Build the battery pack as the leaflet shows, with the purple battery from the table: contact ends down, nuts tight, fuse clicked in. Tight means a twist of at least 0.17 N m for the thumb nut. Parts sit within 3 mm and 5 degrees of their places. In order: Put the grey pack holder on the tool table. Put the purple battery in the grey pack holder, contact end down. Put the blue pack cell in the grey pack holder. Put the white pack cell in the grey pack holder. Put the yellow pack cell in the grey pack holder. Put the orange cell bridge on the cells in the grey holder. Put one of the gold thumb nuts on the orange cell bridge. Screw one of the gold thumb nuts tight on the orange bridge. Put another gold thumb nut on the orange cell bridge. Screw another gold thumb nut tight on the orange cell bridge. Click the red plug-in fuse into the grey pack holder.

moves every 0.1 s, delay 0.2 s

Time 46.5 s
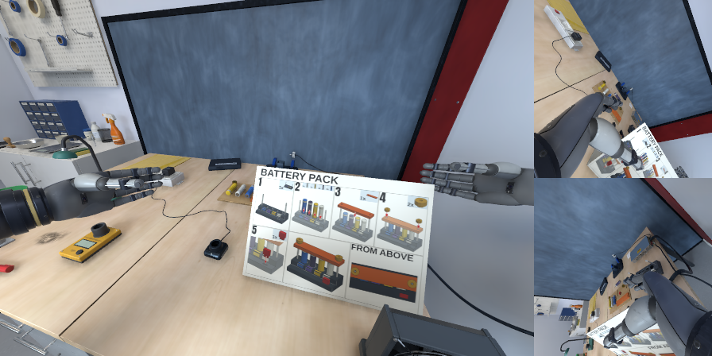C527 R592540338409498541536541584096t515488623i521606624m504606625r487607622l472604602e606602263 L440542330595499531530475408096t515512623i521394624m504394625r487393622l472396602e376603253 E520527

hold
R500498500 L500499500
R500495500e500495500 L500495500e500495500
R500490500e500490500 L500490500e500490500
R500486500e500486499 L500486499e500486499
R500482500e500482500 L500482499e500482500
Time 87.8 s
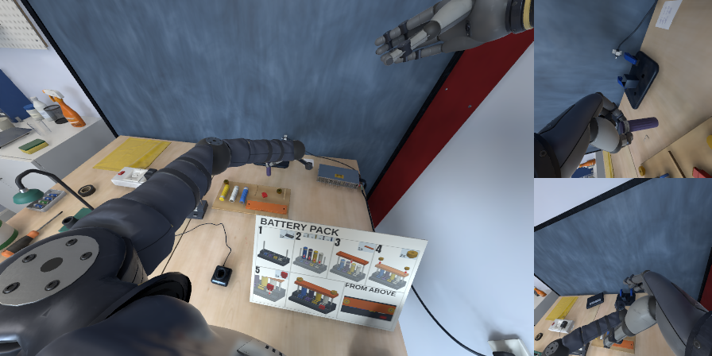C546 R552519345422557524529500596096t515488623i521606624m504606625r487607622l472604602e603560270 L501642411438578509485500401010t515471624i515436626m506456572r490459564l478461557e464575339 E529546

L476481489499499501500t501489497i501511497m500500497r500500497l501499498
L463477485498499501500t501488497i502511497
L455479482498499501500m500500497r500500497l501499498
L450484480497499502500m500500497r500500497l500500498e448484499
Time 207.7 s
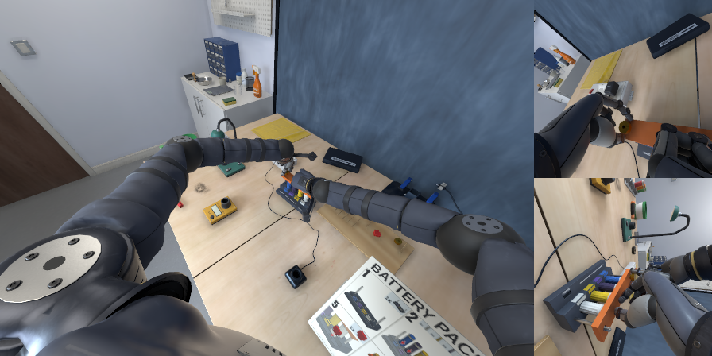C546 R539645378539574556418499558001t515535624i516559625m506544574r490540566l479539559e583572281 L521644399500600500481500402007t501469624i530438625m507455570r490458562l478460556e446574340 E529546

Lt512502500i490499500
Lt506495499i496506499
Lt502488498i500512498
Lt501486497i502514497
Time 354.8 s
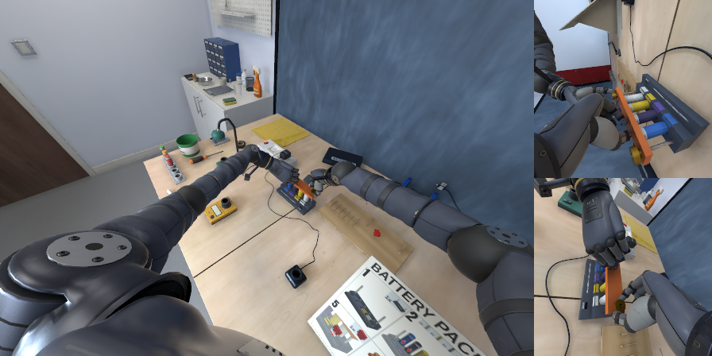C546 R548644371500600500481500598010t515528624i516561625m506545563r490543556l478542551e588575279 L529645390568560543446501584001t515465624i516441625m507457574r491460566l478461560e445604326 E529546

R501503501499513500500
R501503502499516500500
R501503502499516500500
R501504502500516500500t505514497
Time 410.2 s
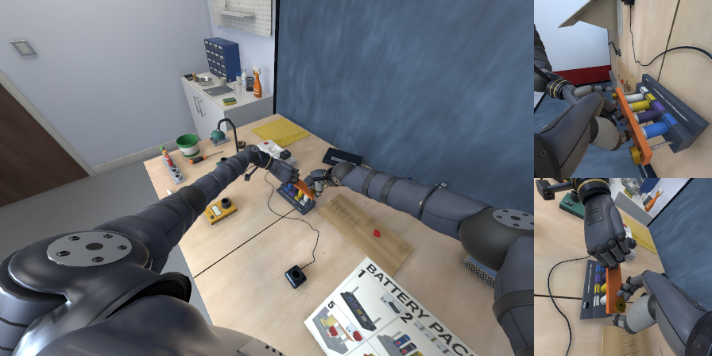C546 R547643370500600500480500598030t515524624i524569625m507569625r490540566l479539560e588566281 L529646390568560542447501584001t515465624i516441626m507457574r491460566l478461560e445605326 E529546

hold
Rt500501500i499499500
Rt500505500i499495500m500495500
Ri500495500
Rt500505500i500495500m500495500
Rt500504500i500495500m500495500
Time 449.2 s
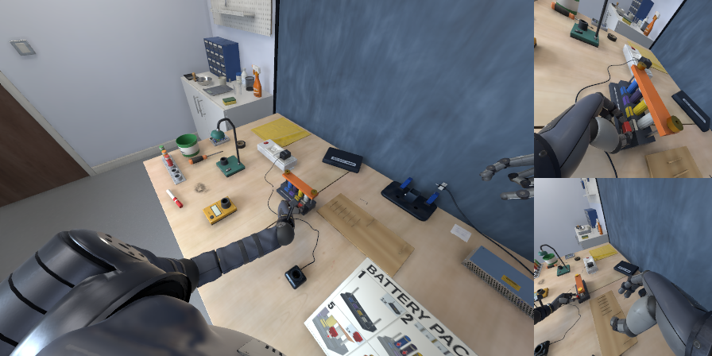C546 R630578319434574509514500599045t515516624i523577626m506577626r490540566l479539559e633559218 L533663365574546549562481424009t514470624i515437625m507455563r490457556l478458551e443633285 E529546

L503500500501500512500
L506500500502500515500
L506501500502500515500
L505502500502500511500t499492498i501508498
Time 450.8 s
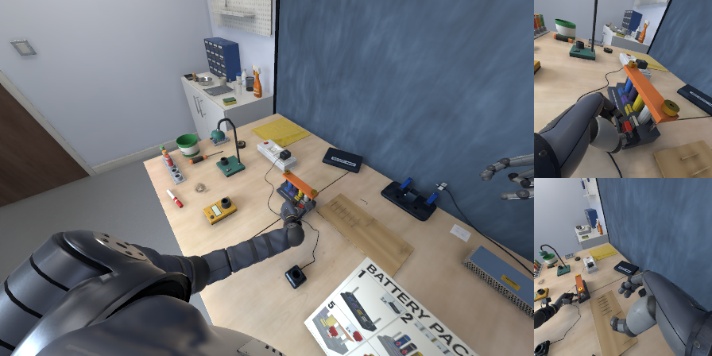C546 R631578319434574509514500599045t515516624i523577626m506577626r490540566l479539559e633559218 L535665365561561551564500423007t516469624i515438624m507455563r490457556l478458551e450633287 E529546

L500513500t503470487
L500514500
L500515500
hold
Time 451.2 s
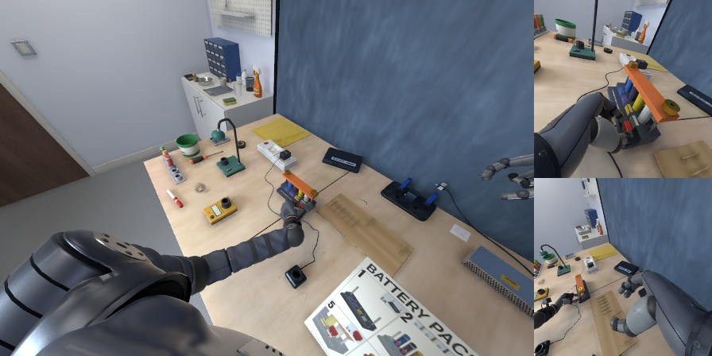C546 R631578319434574509514500599045t515516624i523577626m506577626r490540566l479539559e634559219 L535666366561560551564500423007t517469624i515438625m507455563r490457556l478458551e450633288 E529546

hold
hold
L501510501t500484495i503515495
L501508501t499500500i500501500
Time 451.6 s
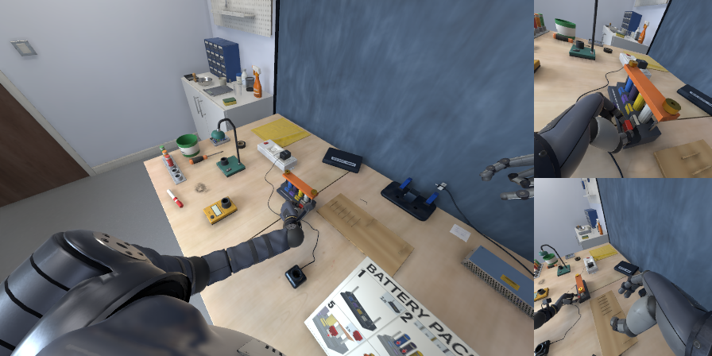C546 R631578319434574509514500599045t515516624i523577626m506577626r490540566l479539559e634559219 L535666366561560551564500423007t518468624i516438625m507455563r490457556l478458551e450633288 E529546

L501507501t500501500i500499500
L500505500t499502500i499498500
L495495496t499502499i499496500
L488483491t499508500i499490501m500501503r500501502l500501501
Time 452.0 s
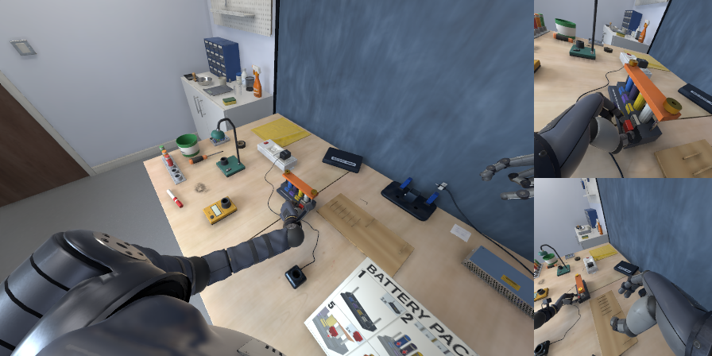C546 R631578319434574509514500599045t515516624i523577626m506577626r490540566l479539559e633559218 L535666365561561551564500423010t519471624i516437625m507455563r490457556l478458551e450633287 E529546

L481471485t498511500i499488500m500502507r500503503l501503503
L476466480t498508501i500492501m500502507r500502506l501502505e471498493
L472466477i500497500m499500506r500501504e468497493
L472467477t499501500m499499505l500500502e470496492
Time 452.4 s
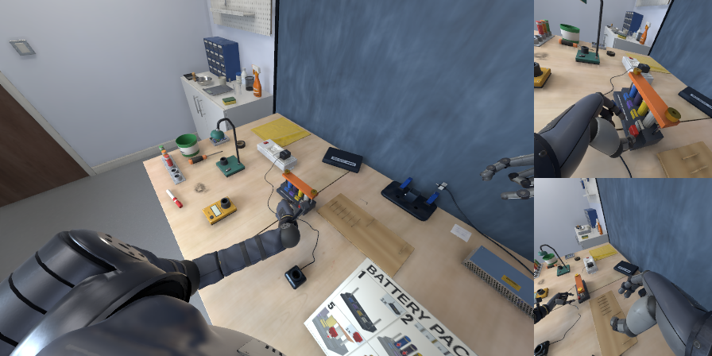C546 R631578319434574509514500599045t515516624i523577626m506577626r490540566l479539559e633559218 L526654357561562550564499423025t516481624i515424626m507457570r490460561l479461555e441633284 E529546

L476471480t499500500r500500502l500500502
L481476485m500500502
L489487491r500500502l500500502
Lr500500502l500500502
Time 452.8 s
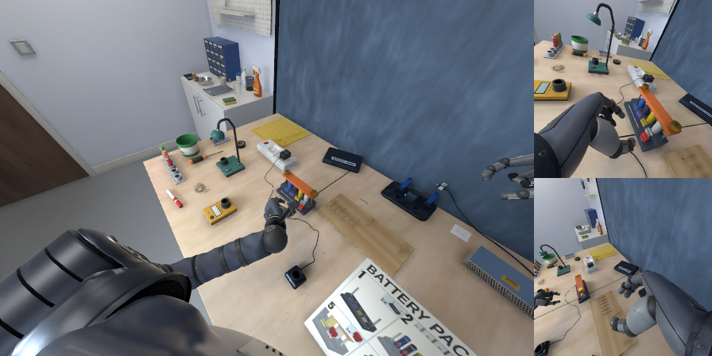C546 R631578319434574509514500599045t515516624i523577626m506577626r490540566l479539559e633559218 L517643350561562550564499423026t515482624i515425625m506456573r490460563l479461557e430632280 E529546

Lr500500502
Lr500500502l501500502
L500500500
hold
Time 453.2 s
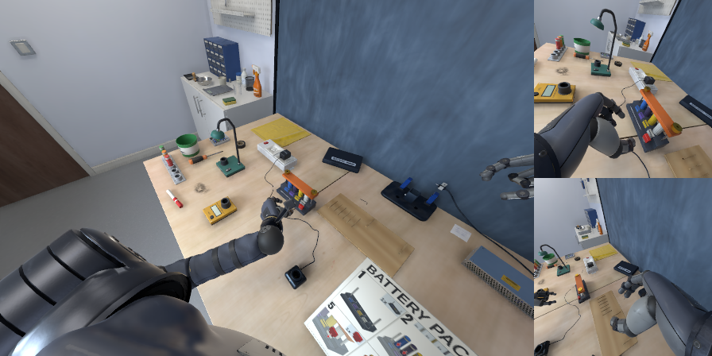C546 R630578319434574509514500599045t515516624i523577626m506577626r490540566l479539559e633559217 L516642349561562550564499423026t515482624i515425625m506457574r490460565l479461559e429631280 E529546

hold
hold
hold
hold
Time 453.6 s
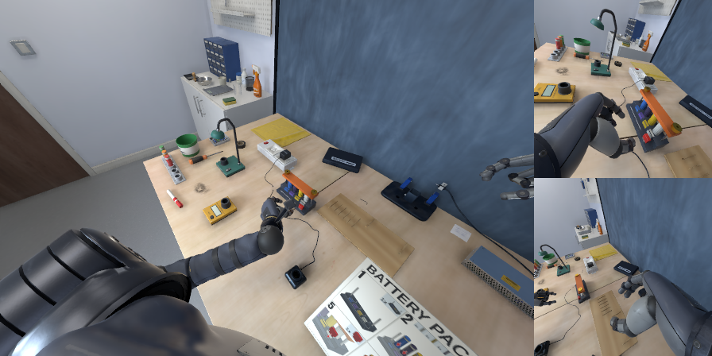C546 R631578319434574509514500599045t515516624i523577626m506577626r490540566l479539559e633559218 L516642349561561550564499423026t515482624i515425625m506457574r490460566l479461560e429631280 E529546

hold
hold
hold
hold
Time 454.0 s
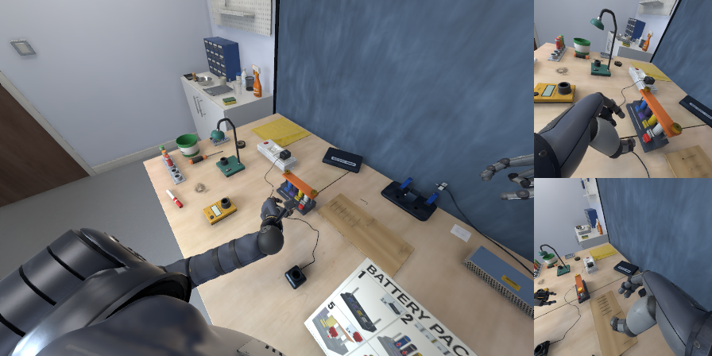C546 R631578319434574509514500599045t515516624i523577626m506577626r490540566l479539559e633559218 L516642349561562550564499423026t515482624i515425625m506457574r490460566l479461560e429631280 E529546

done
